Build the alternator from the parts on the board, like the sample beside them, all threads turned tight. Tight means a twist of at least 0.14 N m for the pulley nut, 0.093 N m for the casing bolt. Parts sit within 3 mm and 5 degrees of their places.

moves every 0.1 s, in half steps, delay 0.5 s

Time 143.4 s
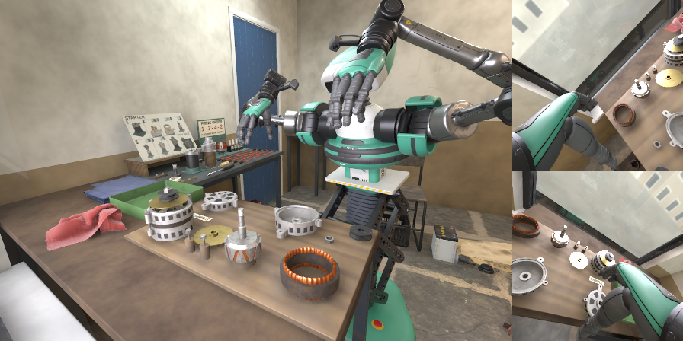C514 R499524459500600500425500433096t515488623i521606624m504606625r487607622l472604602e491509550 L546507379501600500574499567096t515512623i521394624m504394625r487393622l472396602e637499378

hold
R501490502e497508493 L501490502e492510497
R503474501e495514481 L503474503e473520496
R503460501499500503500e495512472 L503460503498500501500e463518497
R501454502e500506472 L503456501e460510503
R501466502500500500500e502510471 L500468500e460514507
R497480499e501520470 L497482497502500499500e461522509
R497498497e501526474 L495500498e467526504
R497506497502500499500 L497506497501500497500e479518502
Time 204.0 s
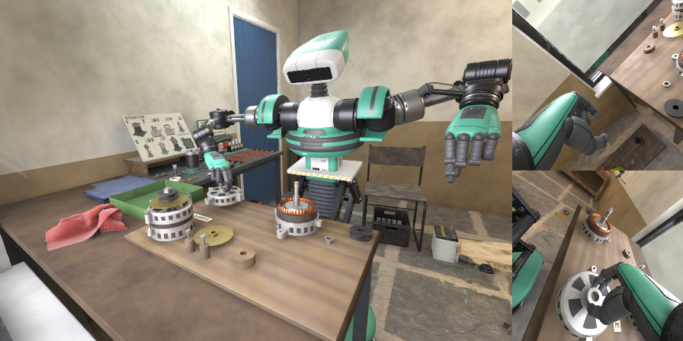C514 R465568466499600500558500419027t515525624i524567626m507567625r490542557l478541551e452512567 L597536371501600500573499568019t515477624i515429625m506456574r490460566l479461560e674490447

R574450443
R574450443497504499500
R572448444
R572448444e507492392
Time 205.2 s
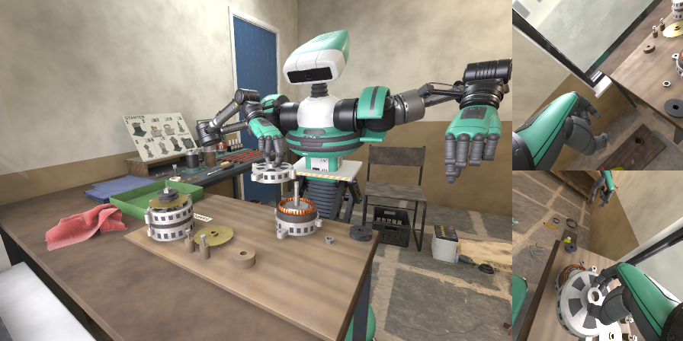C514 R510538431499600500553501415027t516525624i524567626m507567625r490543556l478541551e448523511 L597537371501600500573499568019t515477624i515429625m506456574r490460566l479461560e674490447

R499536503
R499522503
hold
hold
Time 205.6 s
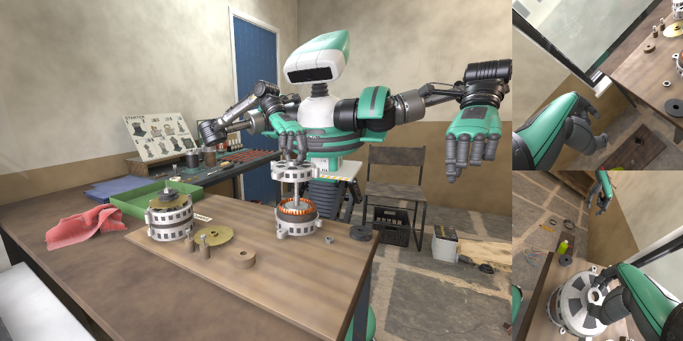C514 R523537420499600501551501414027t516525624i524567626m507567625r490543556l478541551e455522495 L598537371501600500573499568019t515477624i515429625m506456574r490460566l479461560e674490447

hold
hold
hold
hold
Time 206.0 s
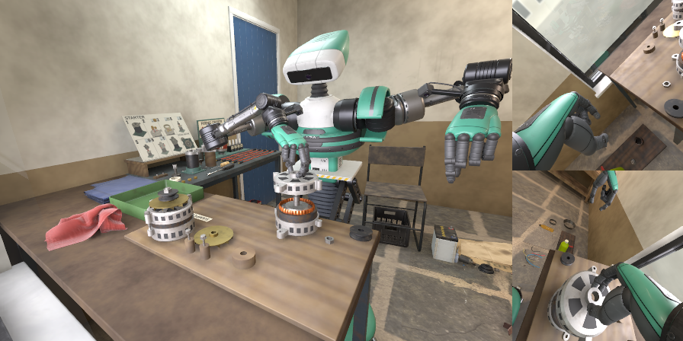C514 R524545420500600500551501414027t516525624i524567626m507567625r490543556l478541551e455526496 L597537371501600500573499568019t515477624i515429625m506456574r490460566l479461560e674490447

hold
R502498499498500501500
R502504499
R502508499497500503500
R502508499495500504500
R503508501
R501508502
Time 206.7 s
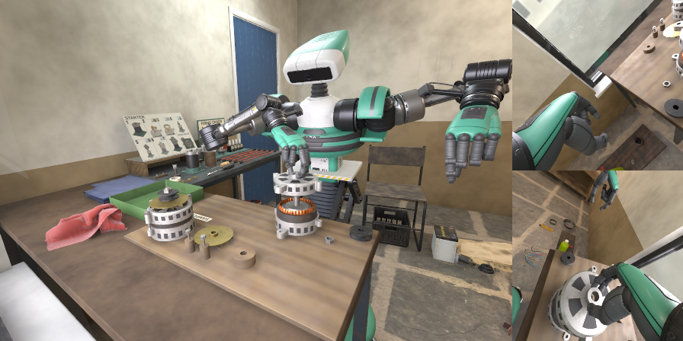C514 R524545420499600500551500414027t516525624i524567626m507567625r490543556l478541551e455526497 L597537371501600500573499568019t515477624i515429625m506456574r490460566l479461560e674490447

R501508502
R501506502
R500508500
R500508500t503525492m499487495l500501500
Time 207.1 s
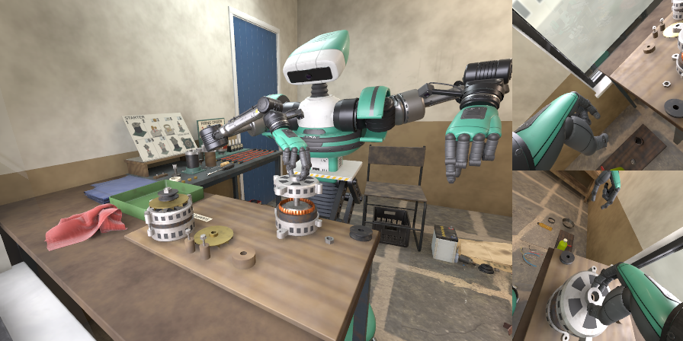C514 R524547419498600498551499414027t516525624i524567626m507567625r490543556l478541551e455527497 L597537371501600500573499568019t515477624i515429625m506456574r490460566l479461560e674490447

R500508500
R501508502e498498505
R501508502e498498505
R501508502e498502505
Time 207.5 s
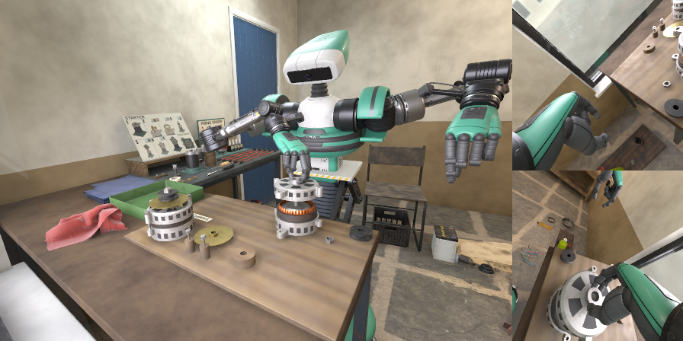C514 R525550419498600498551499414027t516525624i524567626m507567625r490543556l478541551e455528497 L597537371501600500573499568019t515477624i515429625m506456574r490460566l479461560e674490447

R501508502e499506503
R500508500e499506503
R500508500e499504503
R500508500e499504503
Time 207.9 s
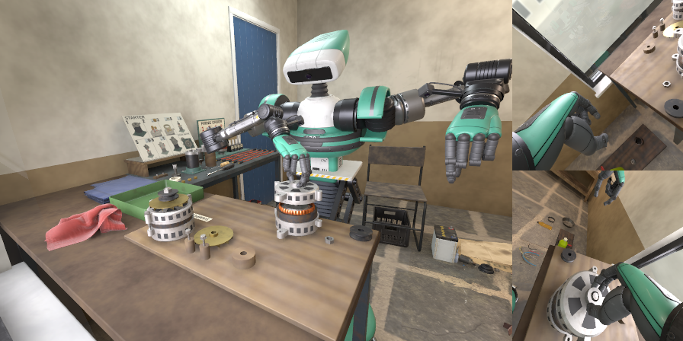C514 R524552419497600498551499414026t517525624i524567626m506567625r490543556l478542551e455529498 L597537371501600500573499568019t515477624i515429625m506456574r490460566l479461560e674490447

R501506502e499504503
R501506502e499504503
R503508501e500504504
R500508500e500504504
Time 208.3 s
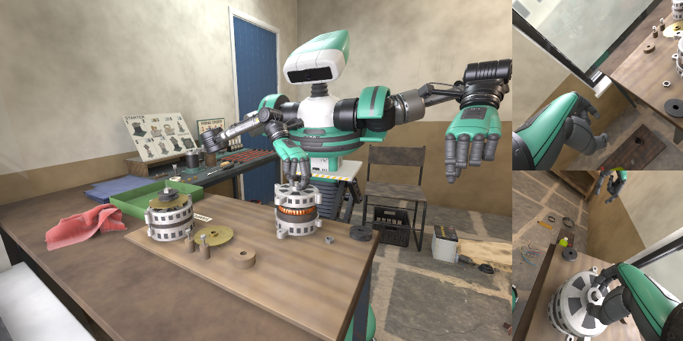C514 R524555419498600497551499414026t517525624i524567626m506567625r490543556l478542551e455530499 L597537371501600500573499568019t515477624i515429625m506456574r490460566l479461560e674490447

R500508500e499504503
R500508500e499506503
R501508502t501525492e499506503
R501506502e500504504
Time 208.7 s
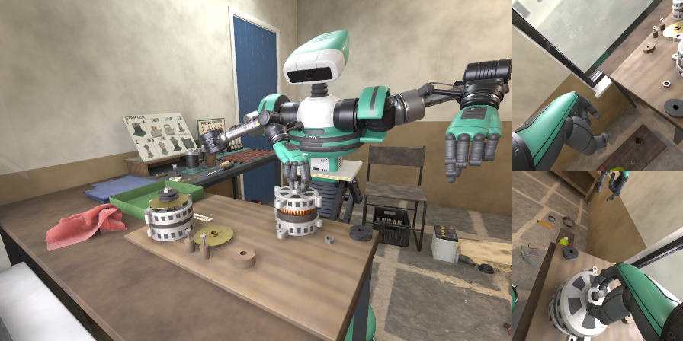C514 R524557419497600497551499414026t517525624i524567626m506567625r490543556l478542551e455531499 L597537371501600500573499568019t515477624i515429625m506456574r490460566l479461560e674490447

R501508502e500504504
R501508502e499502503
R501508502
R500506500
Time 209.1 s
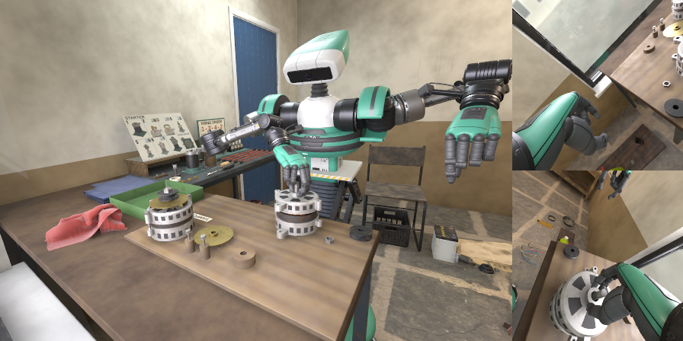C514 R524559419497600497551499414026t517525624i524567626m506567625r490543556l478542551e455532500 L597537371501600500573499568019t515477624i515429625m506456574r490460566l479461560e674490447

hold
hold
R501498502
hold
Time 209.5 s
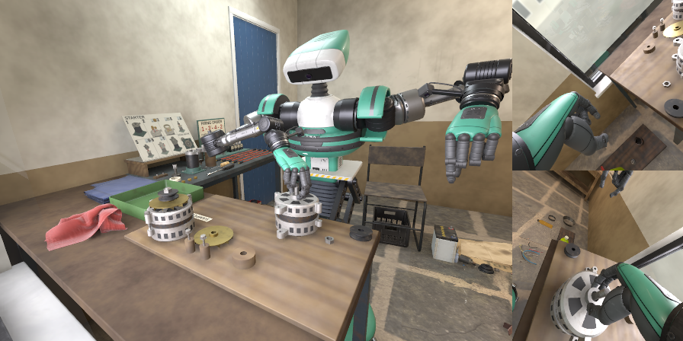C514 R524562420497600497551499414026t516525624i524566626m506567625r490543556l478542551e455533500 L597537371501600500573499568019t515477624i515429625m506456574r490460566l479461560e674490447

hold
R500500500t500513497i499493498m500494498
Rt499500500i500499500m500499500
Rt500499500i500501500m500501500
Rt500499500i500502500m500502500
Rt500499500i500502500m500502500
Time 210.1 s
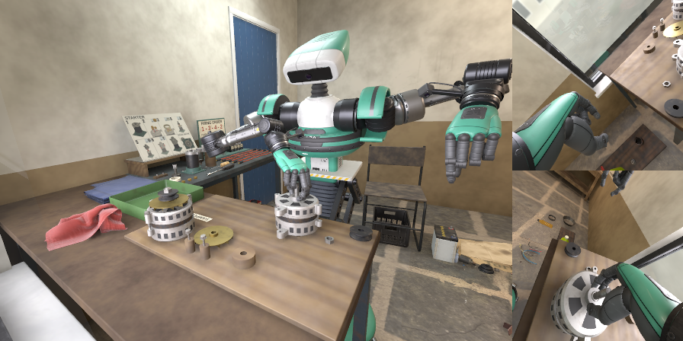C514 R525562419497600497551499414028t516524624i525567626m506567626r490543556l478542551e455533500 L597537371501600500573499568019t515477624i515429625m506456574r490460566l479461560e674490447

Rt500498500i500503500m500503500
Rt500492500i499509500m500508500r500498503l501498502
Rt499489500i499509500m500508500r500499503l500499503
Rt499490500r500498506l501498505
Rt499493499r500499504l500499504
hold
Rt500501500r500500502l500500502
Rt500504501r500500502
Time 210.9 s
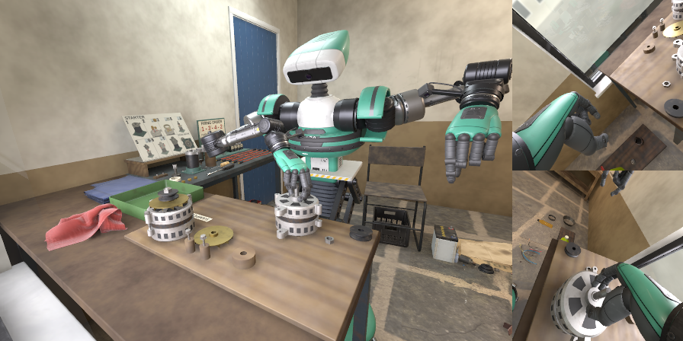C514 R525562419497600497551499414037t516521624i524572626m506573626r490543557l478542551e455533500 L597537371501600500573499568019t515477624i515429625m506456574r490460566l479461560e674490447

Rt500505501r500500502l501500502
Rr500500502
R500498500t500503500
Rr500499501l500499501
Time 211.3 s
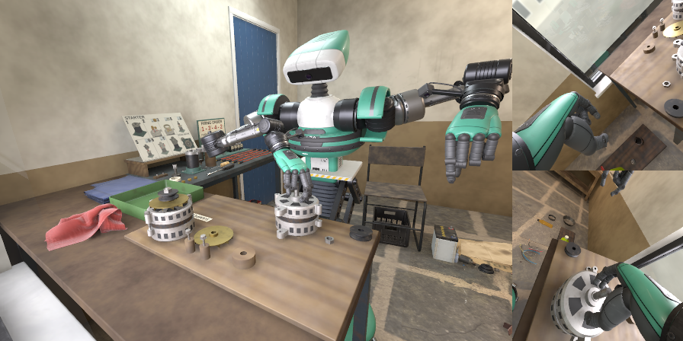C514 R524562419497600497551499414053t515510624i524578626m506578626r490541562l478540556e455533500 L597537371501600500573499568019t515477624i515429625m506456574r490460566l479461560e674490447

Rr500499501
hold
hold
hold
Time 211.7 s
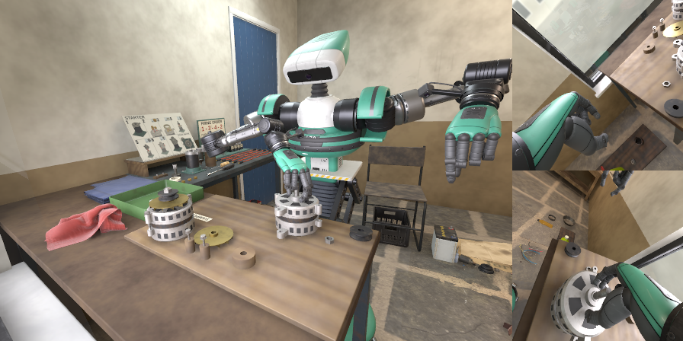C514 R524562419497600498551499414048t515515625i524578626m506578626r490541565l479540559e455533500 L597537371501600500573499568019t515477624i515429625m506456574r490460566l479461560e674490447

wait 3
Rt500505500i500494500m500494500
hold
Rt500505500i500493500m500494500
Rt500505500i500493500m500494500
Rt500505500i500493500m500494500
Rt500505500i500493500m500494500
Rt500501499i500497499m500499499
Rt501508498i499495498m500496498r500500499l500501499
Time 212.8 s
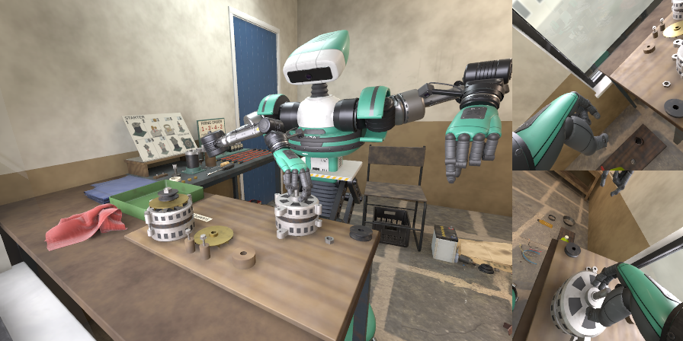C514 R524562419497600497551499414038t515520625i524573626m506573626r490540566l478539560e455533500 L597537371501600500573499568019t515477624i515429625m506456574r490460566l479461560e674490447

Rt501515496i499492497m500494497r500500497l501500497
Rt502518495i499490497m500492497l501501497
Rm500492497r500500497
Rt501517496r500500497l501500498
Rr500500497l500500498
Rr500500497l500500498
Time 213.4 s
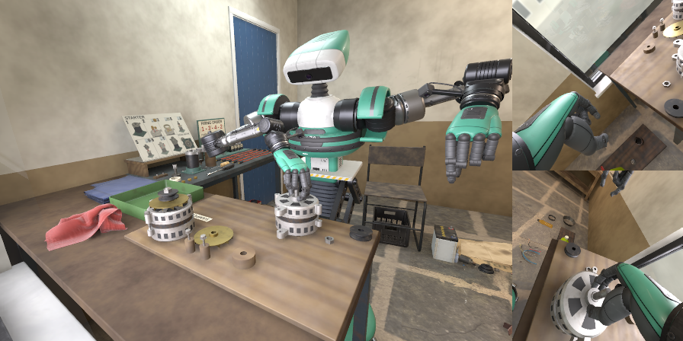C514 R525562419497600497551499414029t515523624i524567626m506568625r490540566l478539559e455533500 L598537371501600500573499568019t515477624i515429625m506456574r490460566l479461560e674490447

hold
Rr500501497l500501498
hold
hold
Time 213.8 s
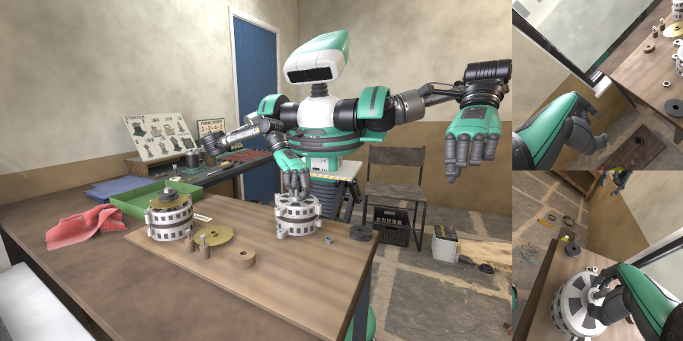C514 R524562419497600497551499414027t515525624i525566625m506567625r490540562l479540556e455533500 L597537371501600500573499568019t515477624i515429625m506456574r490460566l479461560e674490447

Rr499501499l500501498
hold
hold
Rt502517496r500501499
hold
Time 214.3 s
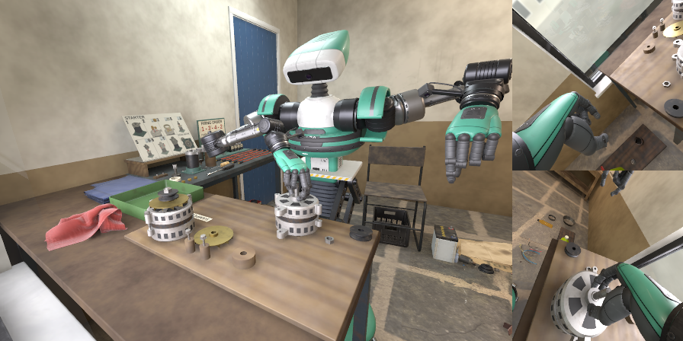C514 R524562419497600497551499414027t515525624i525566625m506567625r490541557l479541553e455533500 L597537371501600500573499568019t515477624i515429625m506456574r490460566l479461560e674490447

hold
R501498502499496498500
R501498502499494498500
R500498500500494500500
R500498500500496500500
hold
R501498502500498500500
hold
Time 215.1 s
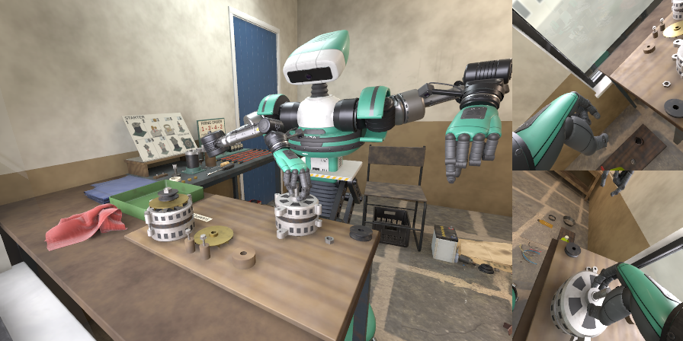C514 R525562419498600497552499414027t515525624i525566625m506567625r490542556l478541551e455533501 L597537371501600500573499568019t515477624i515429625m506456574r490460566l479461560e674490447

hold
Rt500512497i498493498m500494498r500501500
Rt500504499i499498499m500498499
Rt500499500i500501500m500501500r500499500
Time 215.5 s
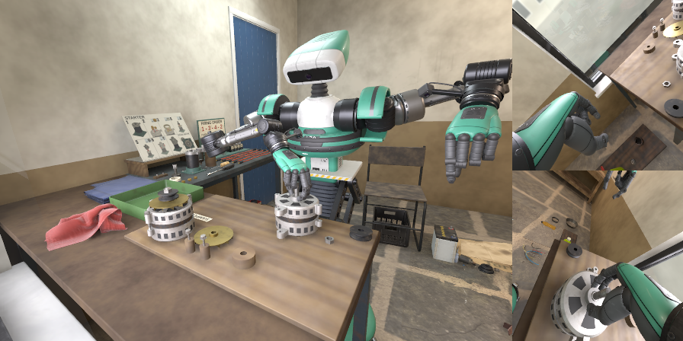C514 R524562419498600497554499416027t516525624i525566625m506567625r490542556l478541551e455533501 L597537371501600500573499568019t515477624i515429625m506456574r490460566l479461560e674490447

Rt500499500m500501500r500499500
Rt500499500i500502500m500502500
Rt500498500i500502500m500502500
Rt500495500i500507500m500505500r500500501l500499501
Rt500492500i500509500m500508500r500498503l501497503
Rt500494500m500507500r500499506l501498505
Ri499504500
Rr500500503
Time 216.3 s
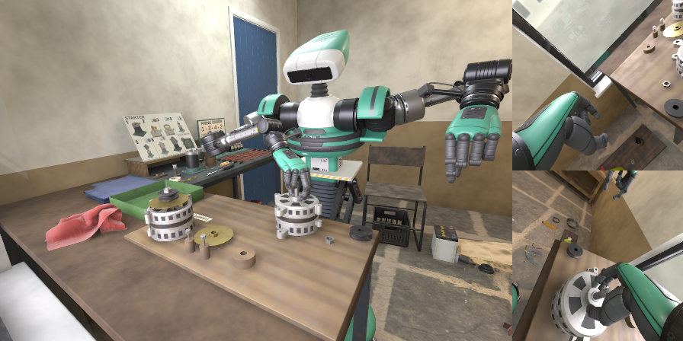C514 R525562420498600497555499416031t516523624i524569625m506570625r490542556l478541551e455533501 L597537371501600500573499568019t515477624i515429625m506456574r490460566l479461560e674490447

Rr500500502l500500502
Rr500500502
Rr500500502l500500502
Rr500500502
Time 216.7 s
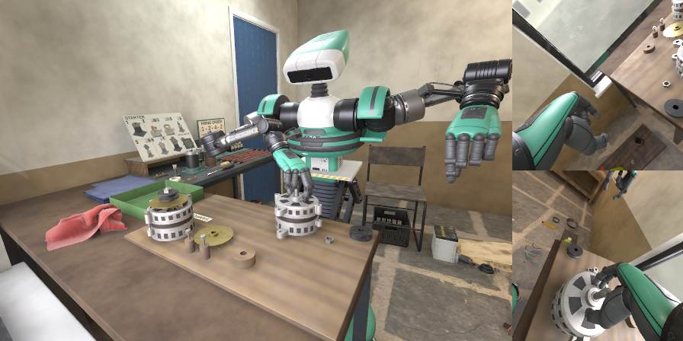C514 R525562420498600497555499416047t515515624i524578625m506578625r490540561l479539555e455533501 L597537371501600500573499568019t515477624i515429625m506456574r490460566l479461560e674490447

R500498500r500500502l500500502
hold
R500496500
R500498500
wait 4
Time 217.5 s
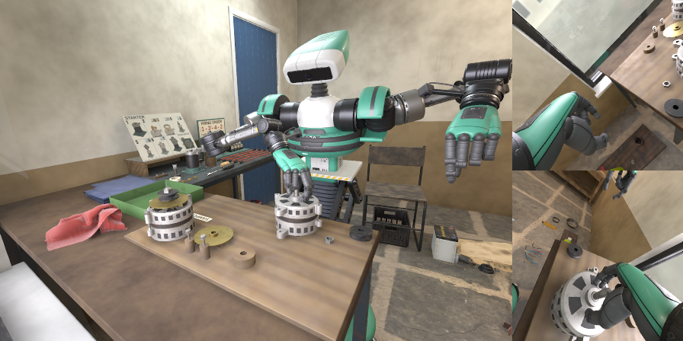C514 R525562419498600497555499416048t516515624i524578625m506578625r490540566l478539559e455533501 L597537371501600500573499568019t515477624i515429625m506456574r490460566l479461560e674490447

hold
R500500500t499505500i500495500m500495500
R500502500
Rt500505500i500495500m500495500
Rt500504500i500495500m500495500
Rt500504500i500495500m500495500
Rt500504500i500495500m500495500
Rt500504500i500495500m500495500
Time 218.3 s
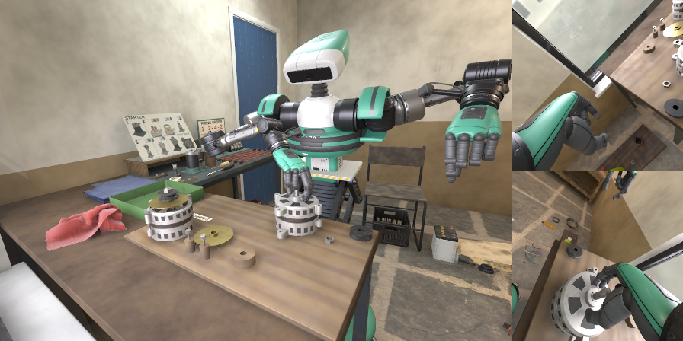C514 R525562419498600497555499416046t515516624i524577626m506577625r490540566l478539560e455533501 L597537371501600500573499568019t515477624i515429625m506456574r490460566l479461560e674490447

Rt500499500i500494500m500495500
Rt500504499i500498499m500498499
Rt501511498i499496499m500496498r500500498l501501498
Rt502518496i499494498m500494497r500500497
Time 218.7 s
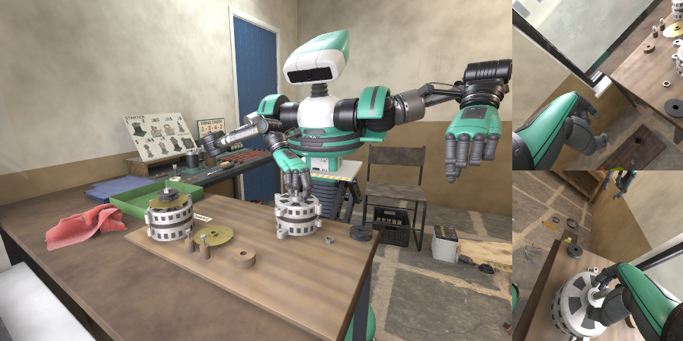C514 R525562419498600497555499416033t515522624i524570626m506570625r490540566l478539560e455533501 L597537371501600500573499568019t515477624i515429625m506456574r490460566l479461560e674490447

Rt501518496i499493498m500493497l501500497
Rt501518496i499491498m500491497r500500497l500500498
Rr500500497l500500498
Rr500500497l500500498
Rr500500497l501501498
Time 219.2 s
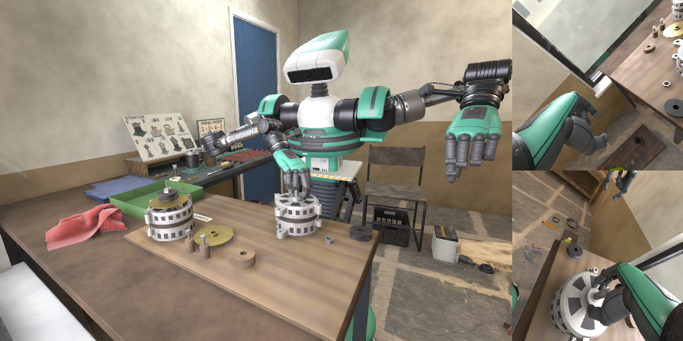C514 R525562419498600497555499416029t515523624i524567625m506567625r490540566l479539559e455533501 L598537371501600500573499568019t515477624i515429625m506456574r490460566l479461560e674490447

hold
Rr500501497l500501498
hold
R500500500500498500500
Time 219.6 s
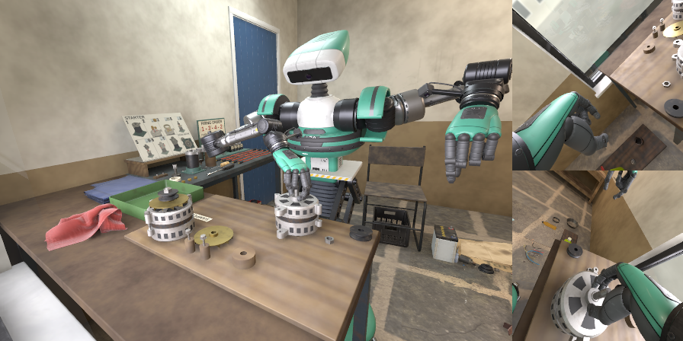C514 R525562419498600497555499416027t515524624i524566626m506567625r490540562l479540556e455533501 L597537371501600500573499568019t515477624i515429625m506456574r490460566l479461560e674490447

R500500500500496500500r499501499l500501498
R500500500500496500500
R500500500500496500500
Rr500501499
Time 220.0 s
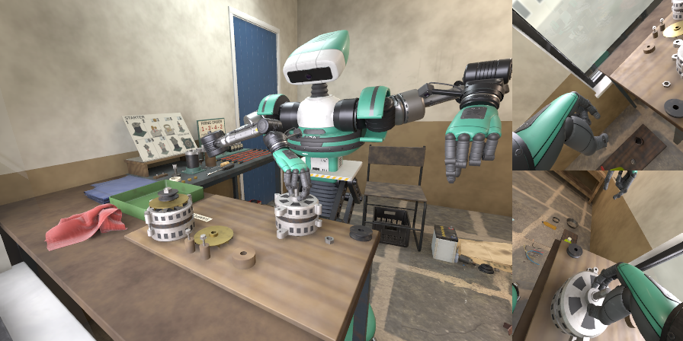C514 R525562419498600497555499416027t515524624i524566626m506567625r490541558l479541553e455533501 L597537371501600500573499568019t515477624i515429625m506456574r490460566l479461560e674490447

hold
hold
Rt500509498i499496499m500496499
Rt499500500i500499500m500499500
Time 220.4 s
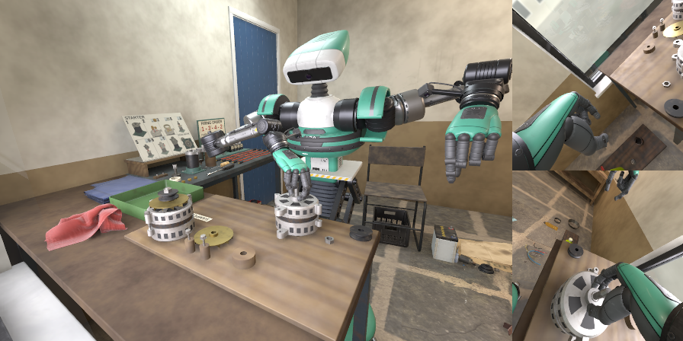C514 R525562419498600497557499418027t516524624i524566626m506567625r490542557l478542551e455533501 L597537371501600500573499568019t515477624i515429625m506456574r490460566l479461560e674490447

Rt500499500i500501500m500501500
Rt500499500i500502500m500502500
Rt500499500i500502500m500502500
Rt500498500i500503500m500503500
Rt500492500i500509500m500508500r500498504l500499503
Ri500509500m500509500r500499504
Rt500496500r500498504l501498506
Rr500499505
Rl500500503
